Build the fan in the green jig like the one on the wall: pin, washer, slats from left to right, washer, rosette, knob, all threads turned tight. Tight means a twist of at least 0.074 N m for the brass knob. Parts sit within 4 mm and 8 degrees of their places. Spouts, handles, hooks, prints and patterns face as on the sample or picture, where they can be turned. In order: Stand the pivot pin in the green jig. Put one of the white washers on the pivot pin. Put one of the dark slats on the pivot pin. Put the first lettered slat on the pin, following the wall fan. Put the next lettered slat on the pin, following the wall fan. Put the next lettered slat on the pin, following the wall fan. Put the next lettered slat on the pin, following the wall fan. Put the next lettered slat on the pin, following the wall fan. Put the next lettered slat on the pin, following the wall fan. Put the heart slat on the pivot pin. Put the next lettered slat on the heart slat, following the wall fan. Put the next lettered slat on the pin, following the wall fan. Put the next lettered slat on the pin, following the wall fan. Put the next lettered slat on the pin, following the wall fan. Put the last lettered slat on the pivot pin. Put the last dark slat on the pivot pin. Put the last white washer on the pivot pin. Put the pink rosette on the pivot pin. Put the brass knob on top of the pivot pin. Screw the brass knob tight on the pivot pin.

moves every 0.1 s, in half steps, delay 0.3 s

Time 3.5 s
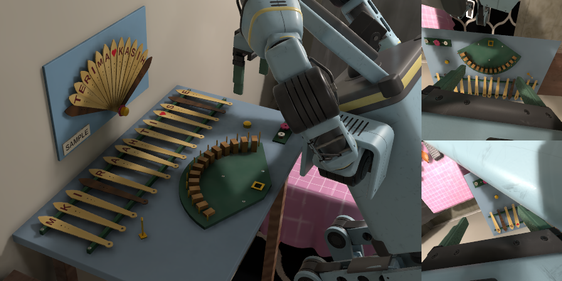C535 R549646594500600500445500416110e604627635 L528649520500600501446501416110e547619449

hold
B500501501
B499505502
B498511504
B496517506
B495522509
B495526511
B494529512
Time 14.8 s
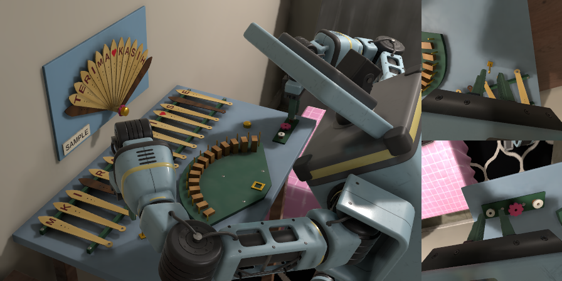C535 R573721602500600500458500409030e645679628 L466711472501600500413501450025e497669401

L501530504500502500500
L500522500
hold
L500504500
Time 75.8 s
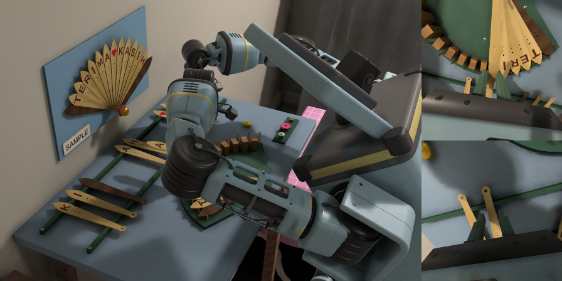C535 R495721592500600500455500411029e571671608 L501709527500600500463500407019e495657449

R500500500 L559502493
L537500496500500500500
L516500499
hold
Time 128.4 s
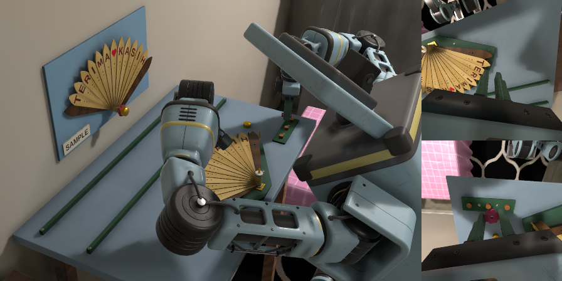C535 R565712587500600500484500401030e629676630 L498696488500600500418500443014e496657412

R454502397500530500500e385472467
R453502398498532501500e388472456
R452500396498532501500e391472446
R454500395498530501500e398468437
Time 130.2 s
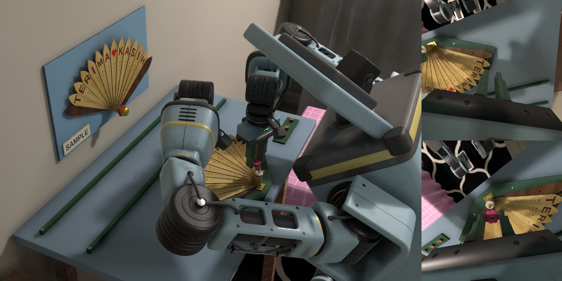C535 R536709521500600500426500432030e562656593 L497696488500600500418500443014e496658412

R513506487
R514510485
R511512488
R508512493
R503512497
R500508500
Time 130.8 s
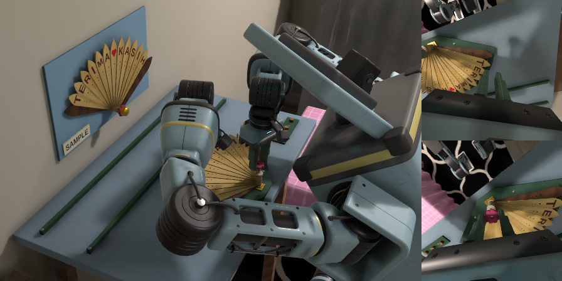C535 R538710519500600500426500432030e562656592 L497696488500600500418500443014e496658412

hold
hold
hold
R500504500
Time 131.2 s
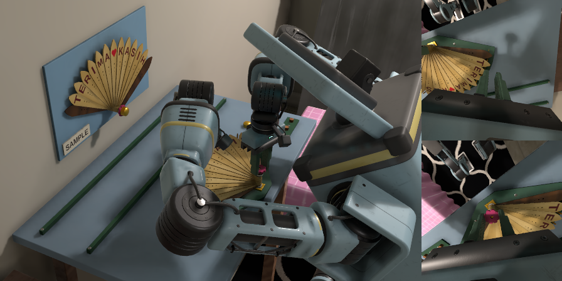C535 R539712518500600500426500432030e561657592 L497696488500600500418500443014e496658412

R500508500
R500512500
R500512500
hold
L498502501
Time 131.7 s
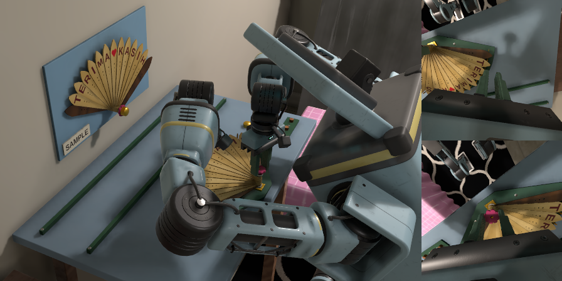C535 R539713518500600500426500432030e561658592 L497696488500600500418500443014e496658412

R500512500502500499500
hold
hold
R501508502
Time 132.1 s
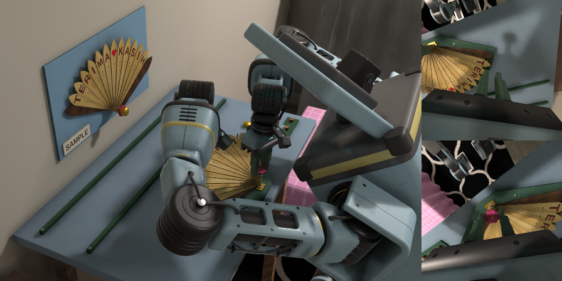C535 R539713518500600499426500432030e561658592 L498696488500600500418500443014e496658412

R501504502500500500510
R500502500500500500508
hold
hold
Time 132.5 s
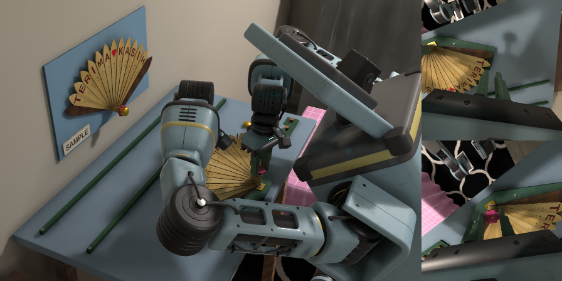C535 R539713518500600500426500432030e561658592 L497696488500600500418500443014e496658412

hold
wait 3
R500500500500500500506
hold
hold
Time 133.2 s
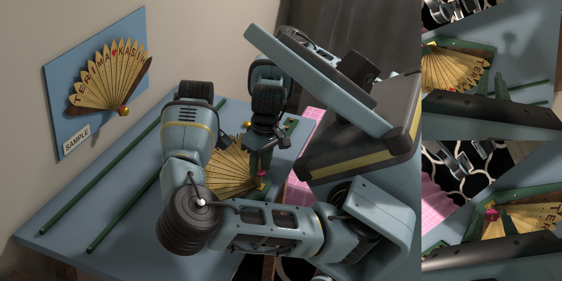C535 R539713518500600500426500432038e561658592 L497696488500600500418500443014e496658412

hold
R499494503
R500482506
R499474528500496500500
R499476559500490500500
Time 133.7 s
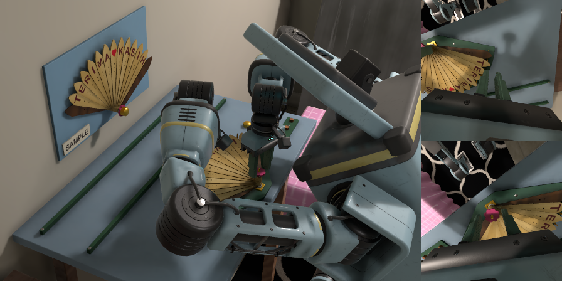C535 R539713518500600500426500432044e561658592 L497696488500600500418500443014e496658412

R498484587500484500500
R498494604500482500500e562518572
R498500613502480499494e571520573
R498500613502480499500e571524565
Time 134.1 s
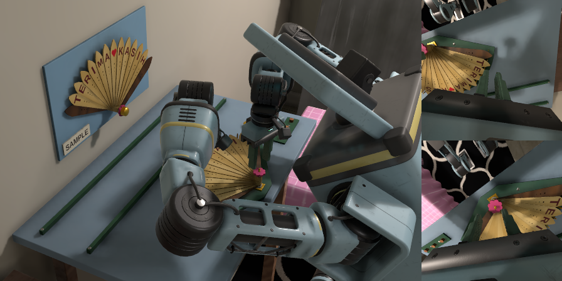C535 R539709524500600500429500430044e565657597 L497696488500600500418500443014e496658412

R498500611500480500500e570528556
R498500611500480500500e572522549
R498500613502480499500e569520542
R498500611502480499500e565520535
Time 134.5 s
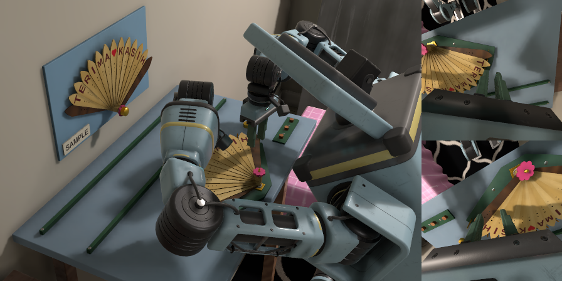C535 R538708547500600500440500420038e579662612 L497696488500600500418500443014e496658412

R498504611500480500500e560520528
R498512611500480500500e557520525
R499532596502482499500
R499554577502486499500
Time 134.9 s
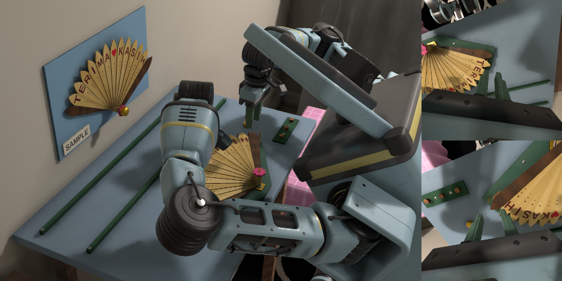C535 R537708571500600500452500412038e594667622 L497696488500600500418500443014e496658412

R498558551502492499500
R497544528500496500500
R498524513
R499510504
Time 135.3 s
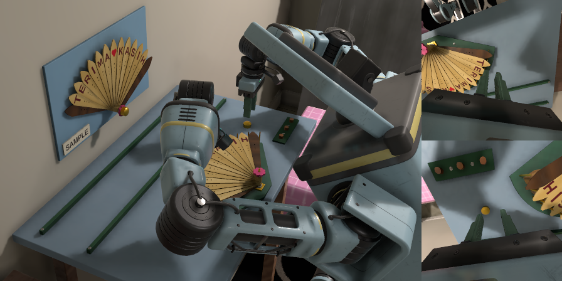C535 R537715592500600500464500407038e605673626 L497696488500600500418500443014e496657412

hold
hold
hold
hold
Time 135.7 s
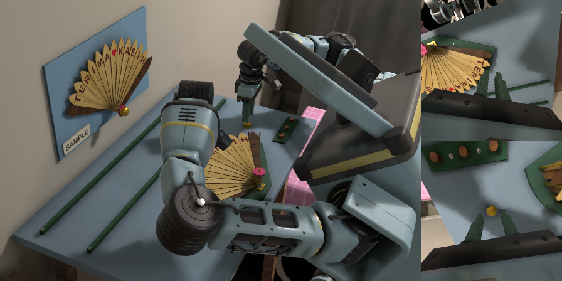C535 R536721596500600499465500406038e606676627 L497696488500600500418500443014e496657412

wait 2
R502506499
R502514499
R500524500
R500528500
R500526500500498500500
R500518500
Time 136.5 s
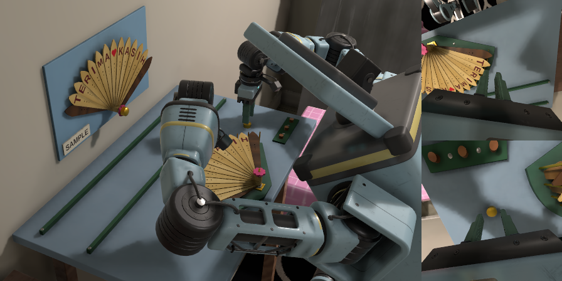C535 R537722596500600500465500406038e607676627 L497696488500600500418500443014e496657412

hold
hold
R500500500500500500481
hold
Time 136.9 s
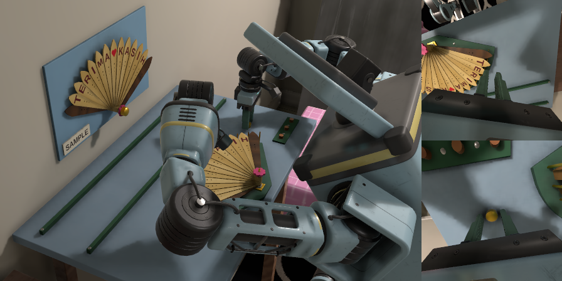C535 R537727596500600500466500406038e607679627 L497696488500600500418500443014e496657412

hold
hold
hold
hold
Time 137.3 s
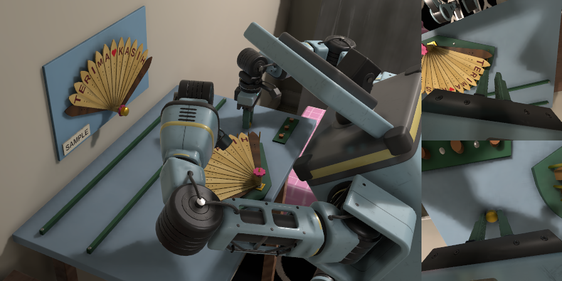C535 R537728596500600500466500406025e607679627 L497696488500600500418500443014e496657412

R500488500500500500490
R500470500
R500444500e499470498
R500424494e497464497
R499418471500492500500
R499432441500484500500
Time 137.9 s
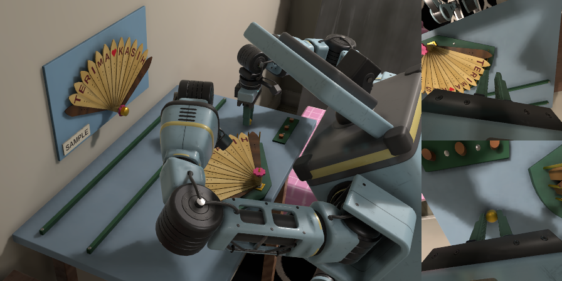C535 R537724596500600500466500406024e607678627 L497696488500600500418500443014e496657412

R498460414500476500500
R497486398500470500500
R497500391500468500500e440482472
R498500389500468500500
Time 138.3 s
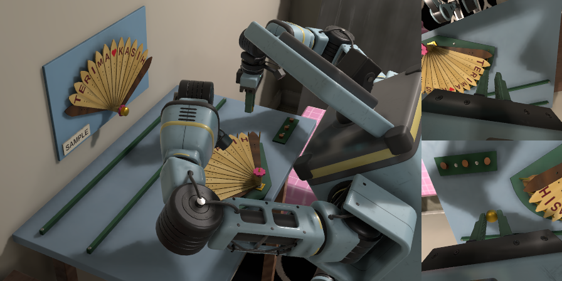C535 R537708587500600500474500404024e603671626 L497696488500600500418500443014e496657412

R499500391500470500500
R497500391498470501500
R497502391497468499500
R496500389499468498500e425482441
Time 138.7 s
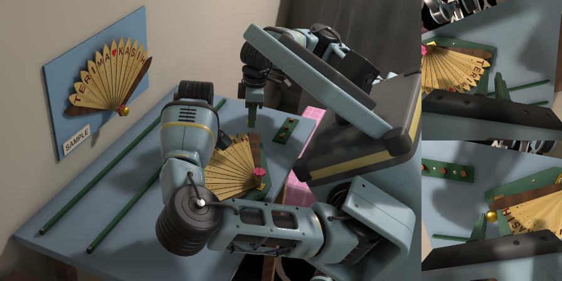C535 R536707564500600501497501400024e590667620 L497696488500600500418500443014e496658412

R497500391500470500500
R497500393498470501500
R499500399498472501500
R499500410500474500500
